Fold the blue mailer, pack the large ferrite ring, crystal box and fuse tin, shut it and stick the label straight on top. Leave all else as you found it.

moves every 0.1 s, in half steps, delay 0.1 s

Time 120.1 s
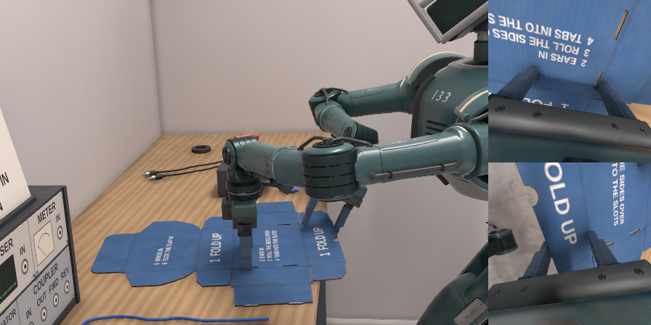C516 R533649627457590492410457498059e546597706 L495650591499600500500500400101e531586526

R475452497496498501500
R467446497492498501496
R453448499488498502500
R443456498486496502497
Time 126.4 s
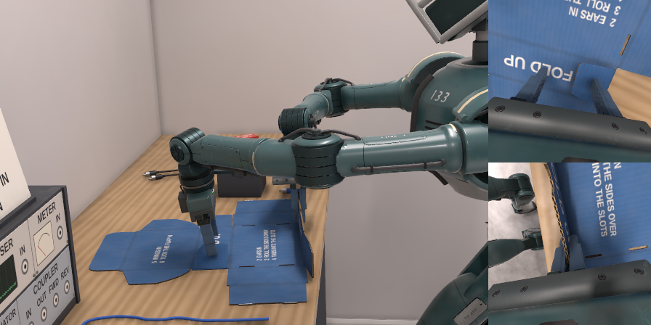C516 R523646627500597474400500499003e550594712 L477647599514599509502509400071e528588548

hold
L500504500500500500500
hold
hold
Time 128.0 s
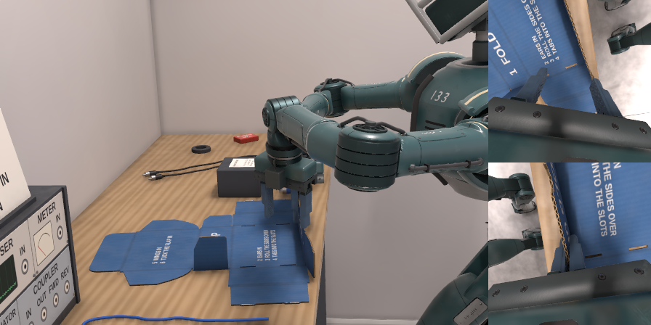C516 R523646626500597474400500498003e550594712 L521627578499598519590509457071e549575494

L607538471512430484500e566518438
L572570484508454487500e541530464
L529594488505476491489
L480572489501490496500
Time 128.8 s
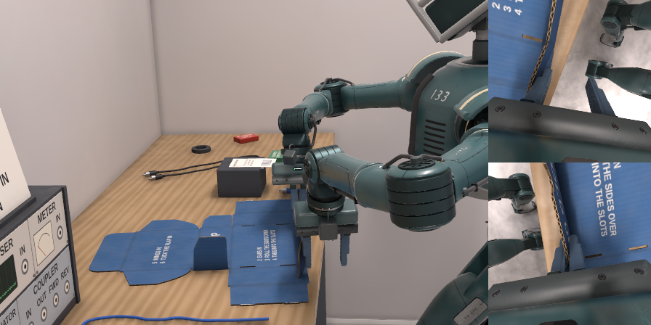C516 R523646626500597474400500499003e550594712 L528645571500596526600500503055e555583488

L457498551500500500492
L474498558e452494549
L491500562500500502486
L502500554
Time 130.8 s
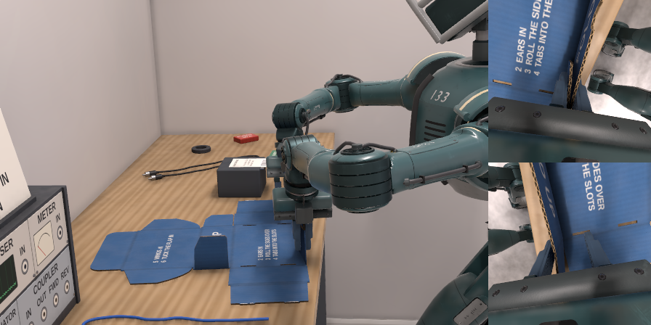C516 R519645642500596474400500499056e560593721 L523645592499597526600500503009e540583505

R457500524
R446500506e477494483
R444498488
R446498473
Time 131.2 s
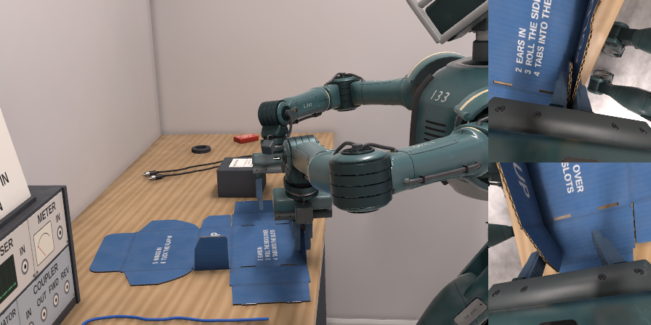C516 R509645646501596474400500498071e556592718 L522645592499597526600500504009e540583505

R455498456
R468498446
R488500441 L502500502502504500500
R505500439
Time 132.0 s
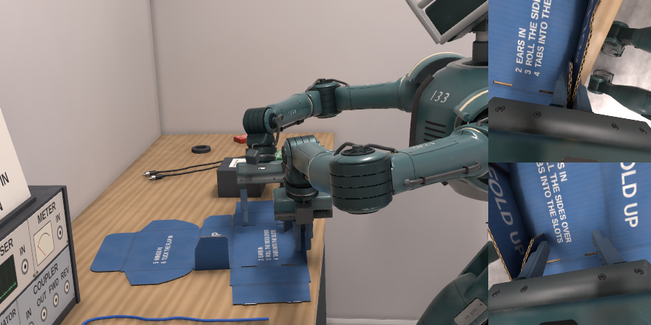C516 R506645625500597474400500498070e544593705 L523645591499597526600500502009e540583505

R519500493
hold
R502500500
hold
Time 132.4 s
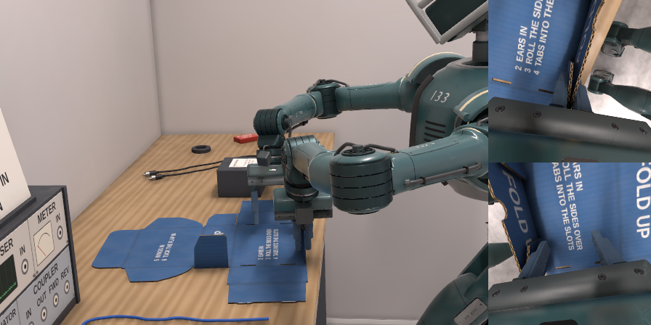C516 R510645624500597474400500499070e545593705 L523645592499597526600500502009e541583504

hold
R496498501500496500500
R473488510499478506500
R447474522496456513500
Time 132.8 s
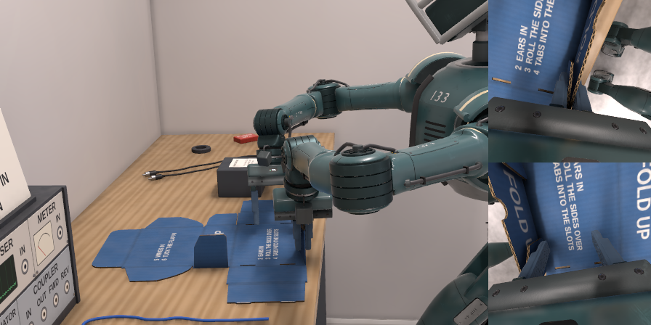C516 R509644624501596474400499495070e545593705 L523645592499596526600500502009e541583504

R428466531492442517500
R422464533493434519500
R435470540493428521500
R450478546491426520500
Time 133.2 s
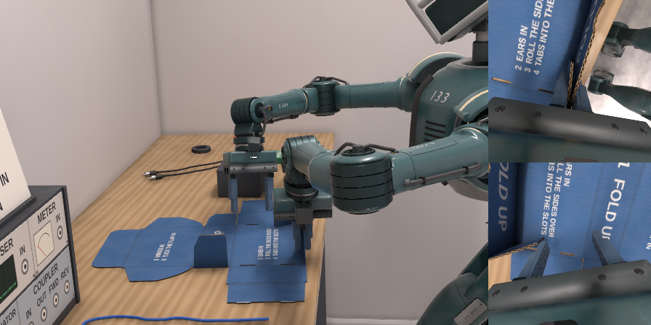C516 R494637631501595469413485452070e543591704 L523645592499596526600500502009e541583504

R459482552490424518500
R459482552493422519500
R461482550493422519500 L500496498506500499500
R462484548492426517500 L501490496512500500500
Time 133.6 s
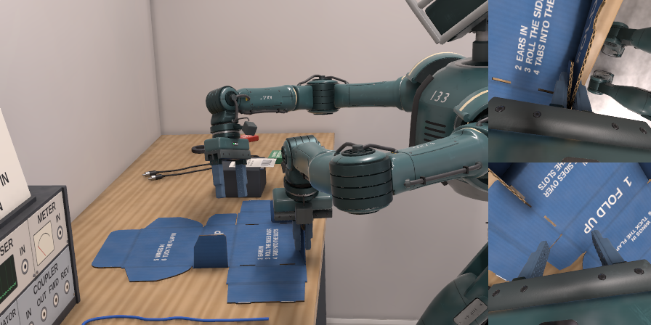C516 R484633642508593465456471415070e542590702 L523645592499596527600500502009e541584504

R467486541490438516500 L501486496516500500500
R474494530490450514500 L499484496518500499500
R484528512489470510500 L499488496514500500500
R491558491488488504500 L500492498510500501500
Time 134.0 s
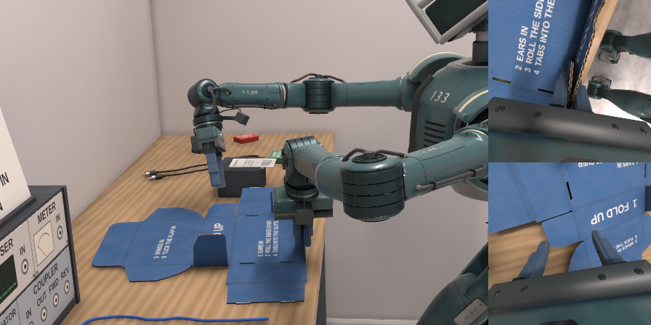C516 R477631650514591462499462408070e540591698 L523642590499593537600500502009e545585498

R497550468492496501500 L500496500
R501522451
R502504455 L502506502496500499500
R503500461 L499510508488500500500
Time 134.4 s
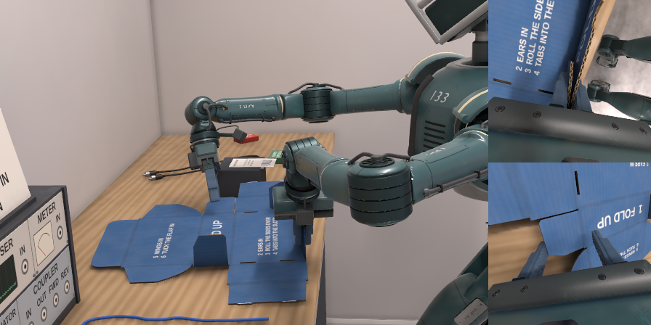C516 R477640643514590458502457410070e539594694 L523642590499592539600500503009e546585497

R501496467504500499500 L497514508484502500500
R501492465508500499500 L499514506486502502500
R500486460514500500500 L500510502490502501500
R499486454520500501500 L502506502492502499500
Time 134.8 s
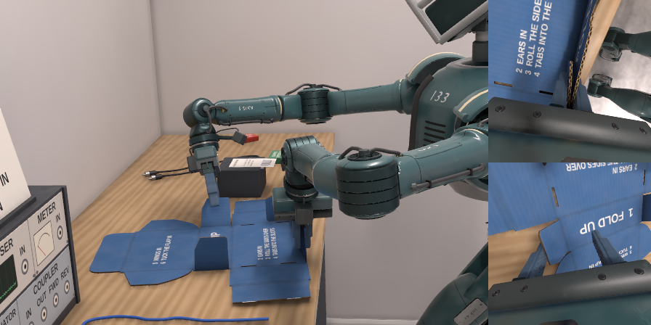C516 R477639635515591462502462408070e536592689 L523645591499596530600500503009e542584503

R501492447522500501500 L500504502
R502502445522502501500
R501514447520502501500 L500502500
R499524454518500499500
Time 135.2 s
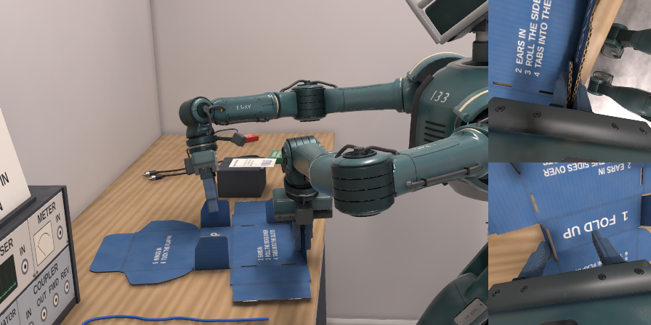C516 R478638624514597478502478402070e532589676 L523645591499596527600500503009e541584504

R501534462516500500500
R502540471514500500500
R501536482510500501500
R501528490
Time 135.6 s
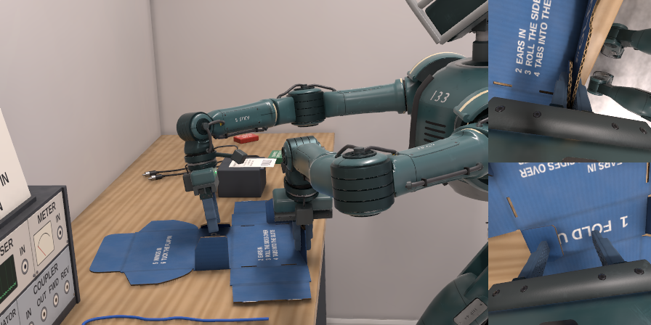C516 R478645616514598490502490401070e531590666 L523645591499596527600500503009e541584504

R499516496
R498506500500500500500 L500500500496502499500
hold
hold
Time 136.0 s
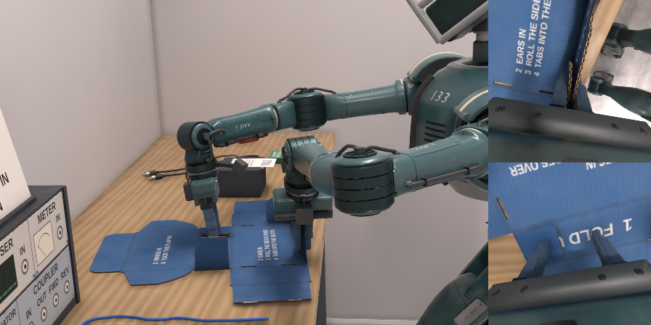C516 R478647615514599492501492400070e531591665 L523645591499596526600500503009e541584504

hold
R499502504500498500484
R494484525500498498500
R489466548501500496468
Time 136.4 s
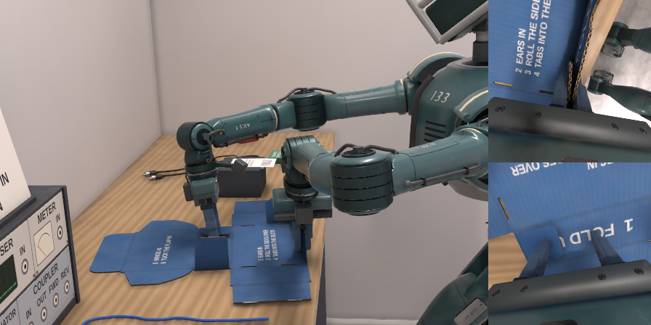C516 R477646617515599493502492400058e531590665 L523645591499597526600500503009e541584504

R486470569505500495500
R486490575507500493469
R483508567509500493500
R483518553509500495469
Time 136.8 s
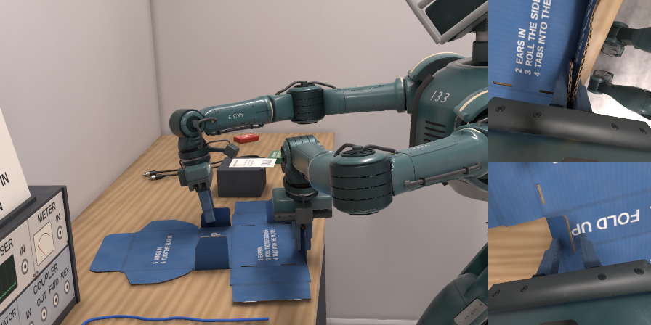C516 R474643633519598497501497400022e531588668 L523645592500597526600500503009e540584505

R490514528
R497504507
hold
hold
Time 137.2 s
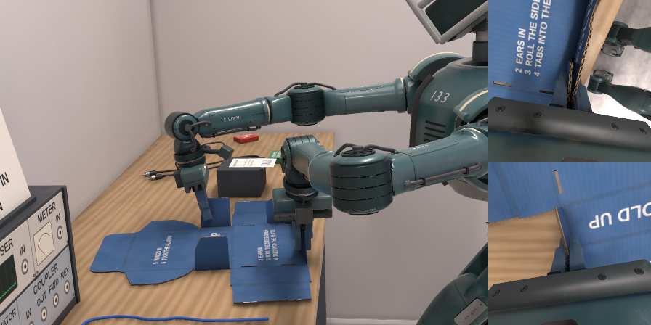C516 R472645637520598500502500400003e530588666 L523645591500597526600500503009e541584505

R501500496500500500500
hold
hold
R501494496498500512505
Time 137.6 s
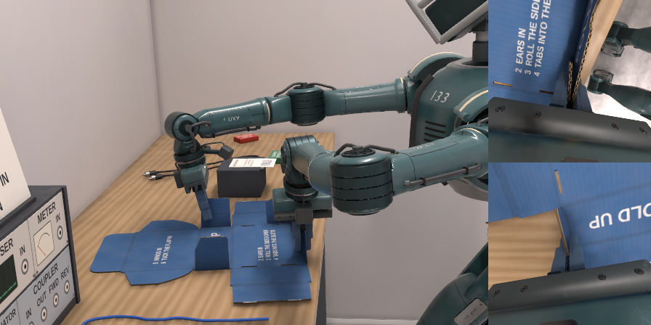C516 R472645637520598501502500400003e530588666 L523645591500597526600499503009e541584504

R505488495498500527500
R510484497497502537500
R514480498498502543500
R516480498499500547500e529482587
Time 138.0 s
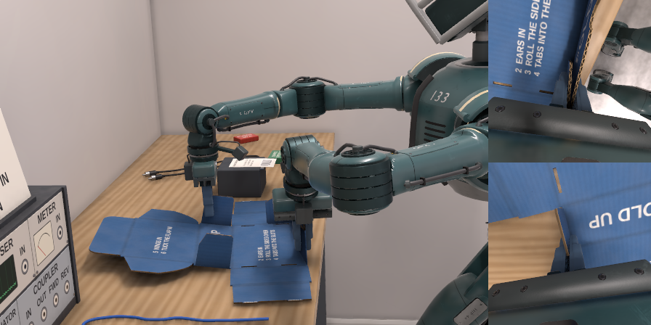C516 R474642636494600501501501400003e534587686 L523645591500597526600500503009e541584505

R524480497497500553500e534484584
R532482497498500559500e540496581 Le498492500
R540488496497498553500
R544498494496496541500
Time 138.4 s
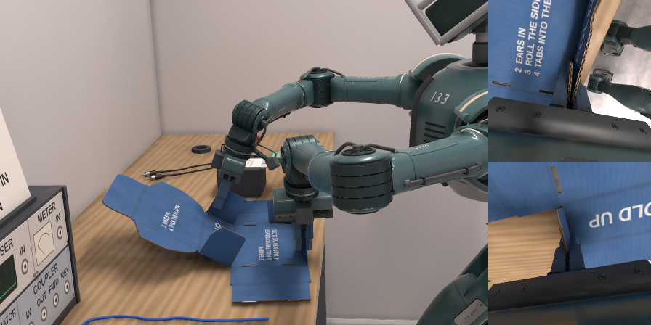C516 R480638637453589501500501400003e542585702 L523645591500597525600499502009e541583505

R549512491497496525500
R553522490497496510500
R551536491
R549544491
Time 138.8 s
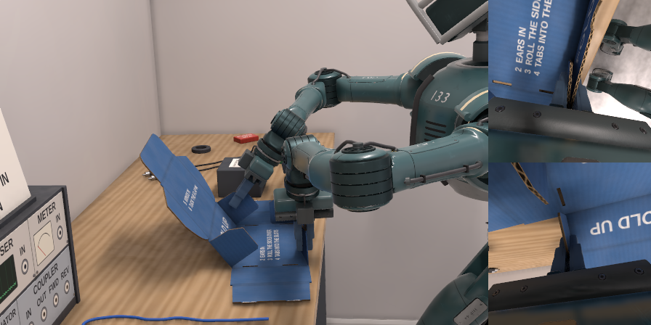C516 R489639637440580501500501400003e546587708 L524645591501597525600499502009e540583505

R543546490
R535544491
R523534491
R511522490
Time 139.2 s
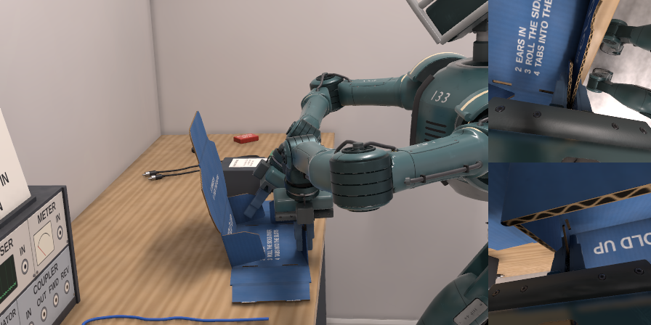C516 R495645637441581501500500400003e547590709 L523645591501597525600499502009e540583505

hold
hold
R503516493499496508490 L495496507502502502513
R505518493498496516500 L495486511503504504521
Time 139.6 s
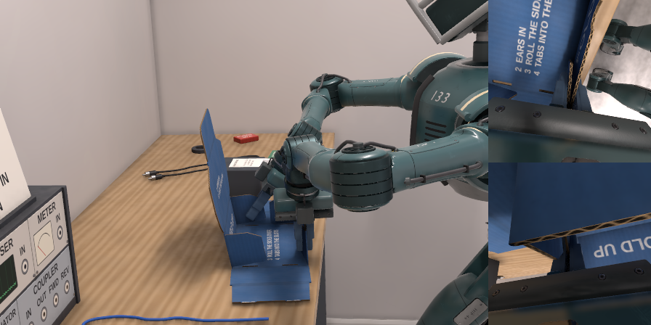C516 R496646637438579500500500400003e548591709 L523645591501597525600499501014e540583505

R503516495499496510500 L501460506
R502514498 L507436495500502500514
L508432489498504500500
L506440487495514505500
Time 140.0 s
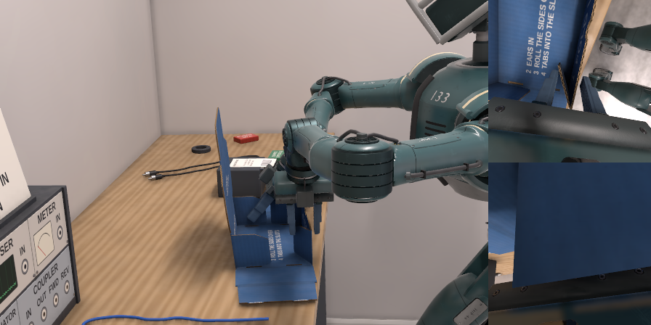C516 R496646636436576499502500400003e548592710 L524633591500597525600501499037e541577504

L501460482486536516503
L494478475477558525505
L488486471468578533500e496466515
L484488472463588538500e496464517
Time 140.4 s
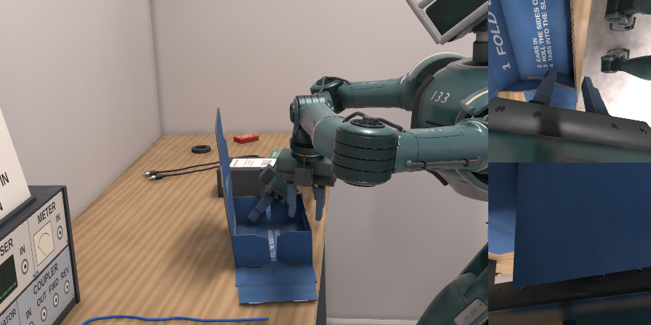C516 R496646636436576499502500400003e548592710 L523627586489599512589515457042e541571505

L480490477463588538500e498470514
L475494481463586538505e499480508
L463502483465586535500e504484499
L454510486464584531500
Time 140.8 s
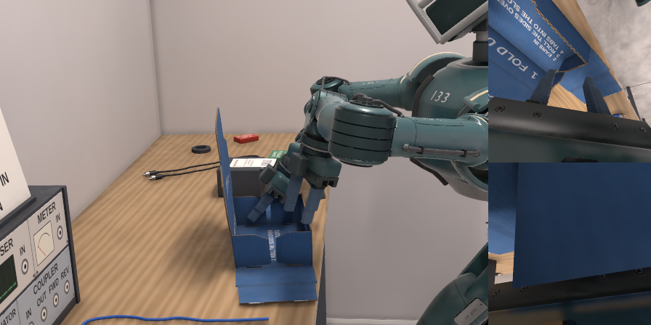C516 R496646636436576499502500400003e548592710 L518626581464593500538514408047e541566507

L450522489468568529500
L452540493478546527500
L457568496489522524500
L464588499497506519493
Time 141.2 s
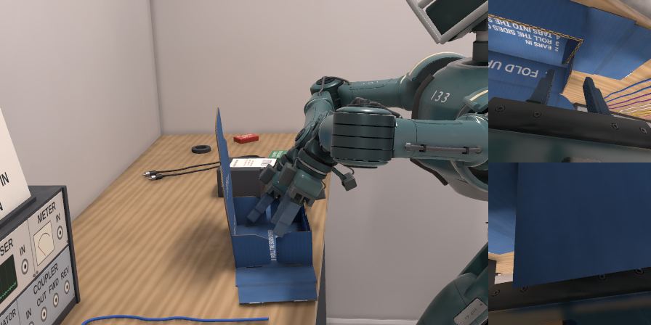C516 R496646636436576499502500400003e548592710 L507635580445584500500500400047e540570507

L474574504499500510500
L482548505501500504485
L484526502
L484516500502498500485
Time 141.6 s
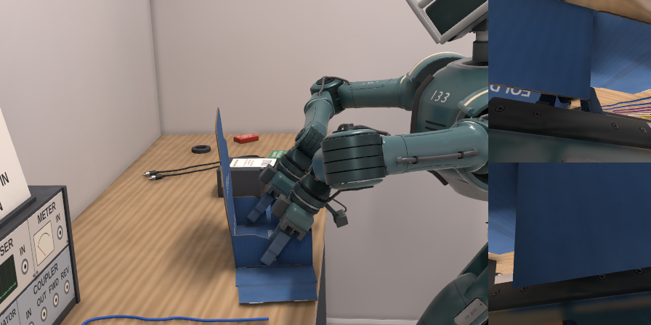C516 R496646636436576499502500400003e548592710 L503647580441581500499500400030e538577509

L482508503
L482508503500500500478
L486506502
L492506501
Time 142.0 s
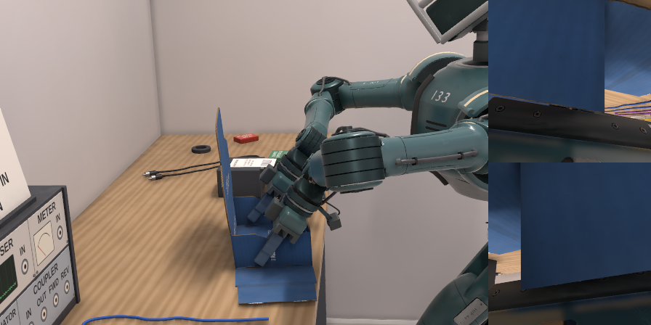C516 R496646636435576499501500400003e548592710 L500647580441581500500500400004e538578510

hold
hold
L499506504
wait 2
R500506500500498500512
R500498500
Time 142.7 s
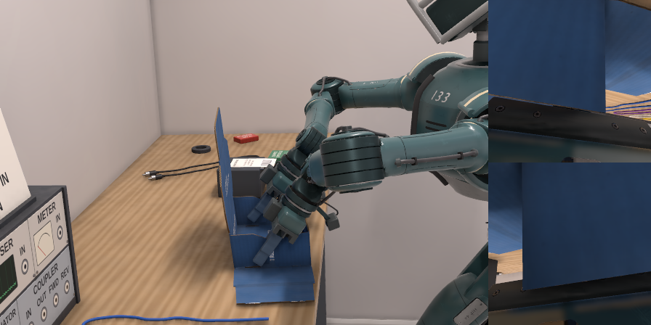C516 R496646636435576499501500400004e548592710 L500647580441581500500500400003e538578510

R500488498
R500476500500500500504
R523466505499502494500
R550460509500504488500
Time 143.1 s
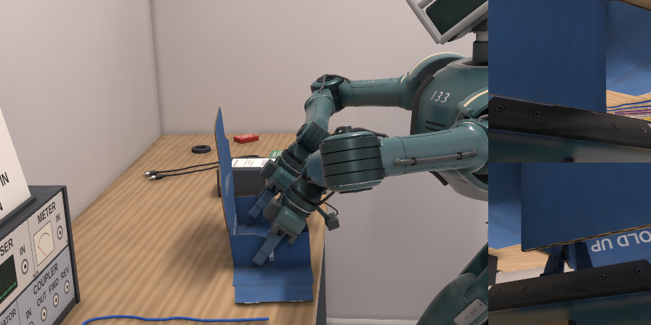C516 R499641637437577499501499400017e549590711 L500647581441581500500500400003e538578510

R560442510501504482500
R556430512500502474497
R536438525494500471500
R516456538486498470496 L500506502502500500500
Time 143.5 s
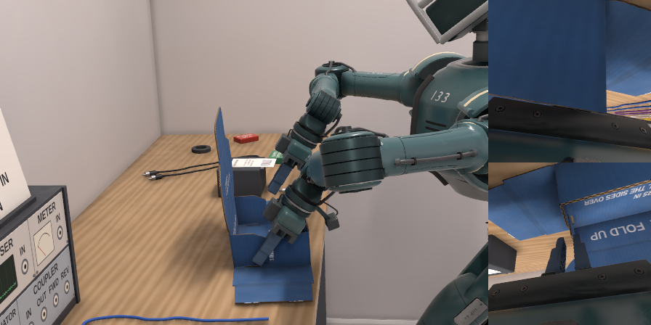C516 R510628640451587498499498400014e552582715 L500647581441581500500500400003e538578510

R497476563474496471500 L500506500508500501500
R484488585462494477500 L500506500516500500500
R476494602454492478500 L500506498524500501500
R471494611452492479491 L499504496530500500500
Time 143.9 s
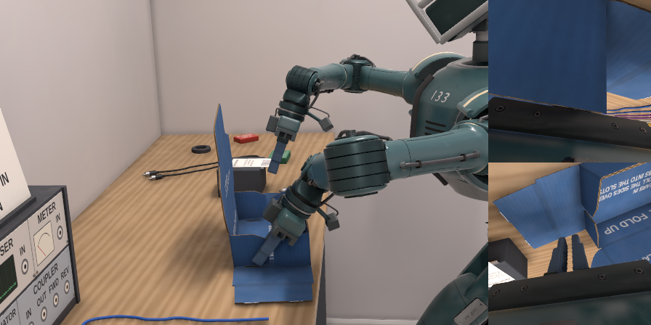C516 R508624658469591473501472404009e573583730 L500647580441581509500510401003e541579505

R472492615453492480500 L499506496532498499500
R476496600455492482500 L499506496528498500500
R484526541472496488500 L500506498518500501500
R493556477 L500506498510500501500
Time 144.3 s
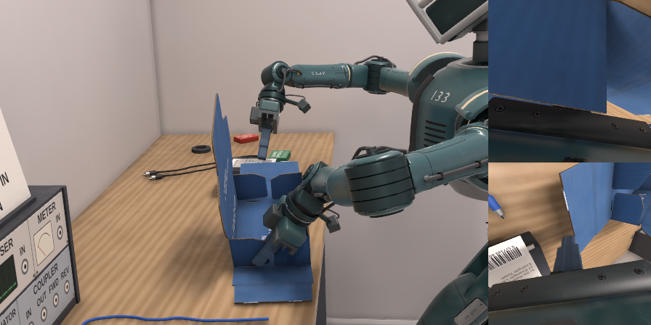C516 R503625677481581445499444417000e583586734 L500647580442578524500529404003e547583496

R499562450e481510493
R499548454e481502493 L500506500500498500500
R499518462e485502494 L500506502490498499500
R499494468500500500515 L500506502478498501500
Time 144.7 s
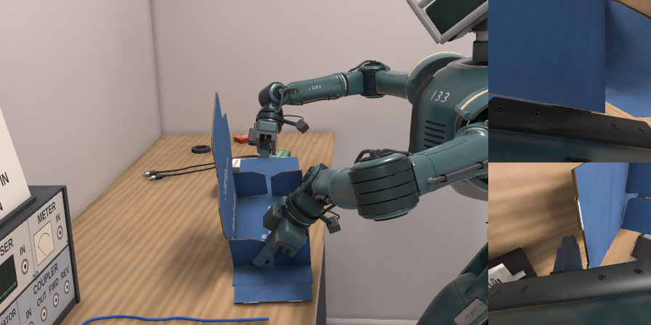C516 R502634667482581445499444417000e579588733 L500647580442578522500527404003e546582497

R500490470 L501506504472500500500e466478545
R501494464500500500532 L501506504470500500500
R500496456 L501506504472498500500
R499496452500500500534 L501506504478498499500
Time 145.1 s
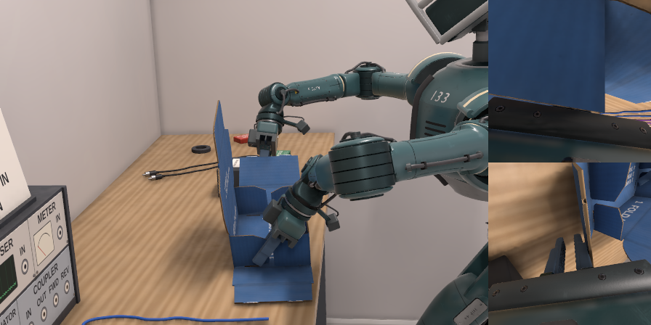C516 R502633659482581445499444417025e575588731 L500647581441581505500506400003e539578507

R499492454 L500506502488500500500
R500488458500500500531
R498490460
R498494460498500500519
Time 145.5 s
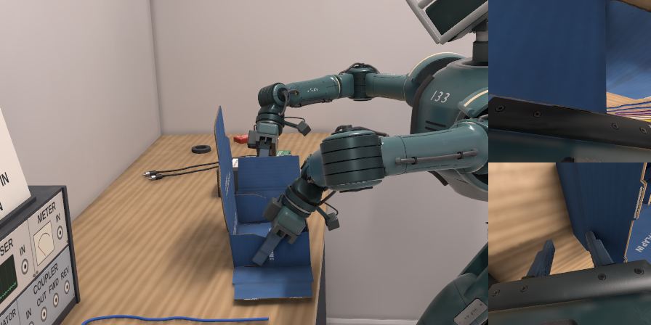C516 R502631649482582445499444417061e570588729 L500647581441581501499501400003e538577509

R499498452492502503500
R498504444489504508500e484502490
R500508443497504508500
R501512449507506509488
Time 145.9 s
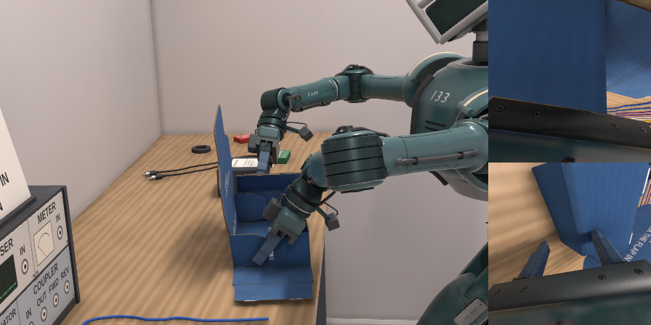C516 R502631639477579443499441419070e566588726 L500647581441581501500501400003e538577509

R501520467520508511500
R500522486526508512474 L500506502500500500500
R500526498522506511500
R499528506518506510484
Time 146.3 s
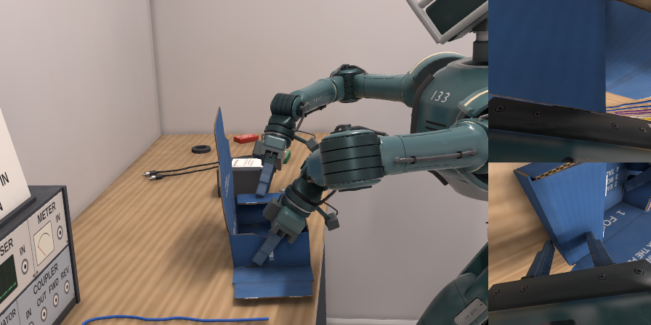C516 R502634634466583456500453412048e560587722 L500647581441581500500500400003e538577510

R499538508523506509500
R499552510533504505491
R498548500547502501500
R498542498559502500500
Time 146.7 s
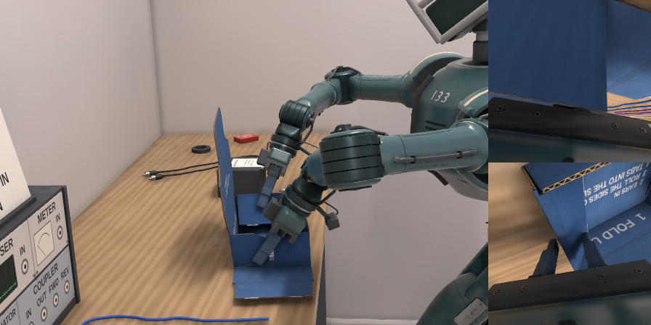C516 R502641635460589477499475403039e554587716 L500647581441581500500500400003e538577510

R498538500548500499500
R499530506528500500497
R499518510514500500500
R500504512506500499486
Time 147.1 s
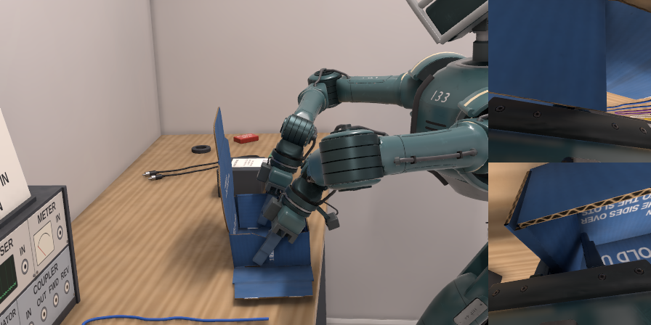C516 R502647635460592500499499400036e545587707 L500647581441581500500500400003e538577510

R498494514
R498492516500500500472
R500492512
R499494508
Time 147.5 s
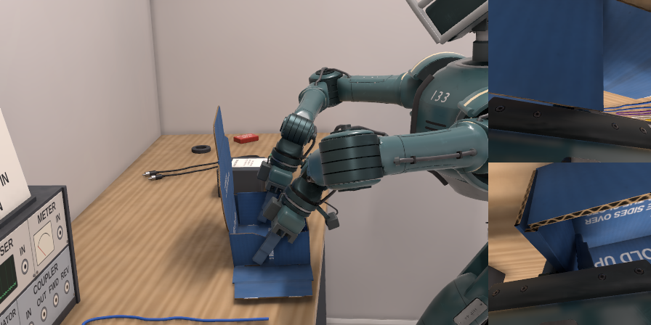C516 R502646638460592500499500400010e547586709 L500647581441581501499501400003e538577510

R500494500
hold
hold
hold
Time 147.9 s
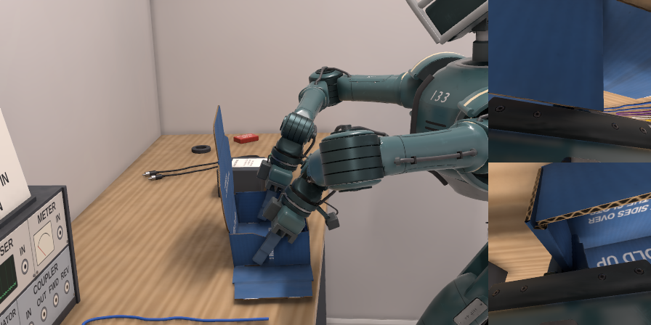C516 R502646638460592502499501400009e547586709 L500647581441581502499501400003e538577510

hold
L499506496498498500512
hold
hold
L500506498
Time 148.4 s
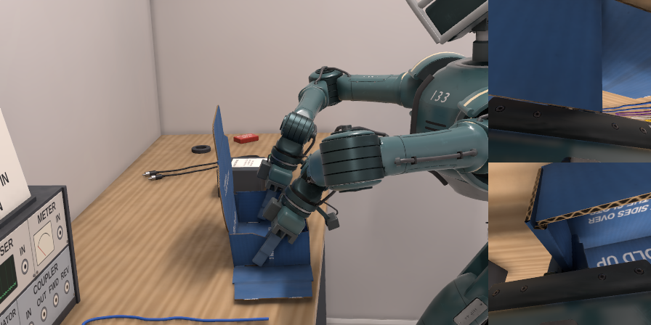C516 R502646638460592502499502400009e546586709 L500647581441581501500501400015e538577510

L500500498
L500488498
L512466500498500500503
L533442501
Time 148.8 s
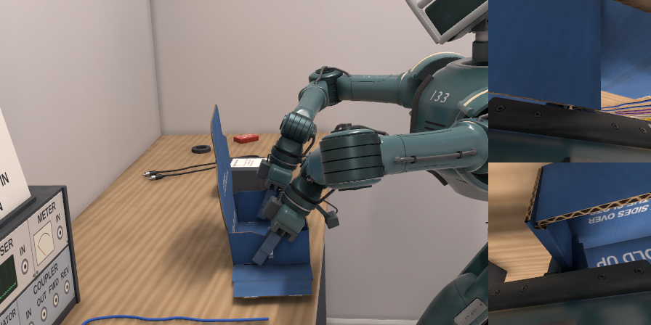C516 R502645638460592500499500400009e547586709 L501644581442581500500500400018e538575509

L546424497501500490500
L547406489503500475500
R500500500496500499500 L534420467510502468493
R500500502488500500500e515500518 L509456434526504468500
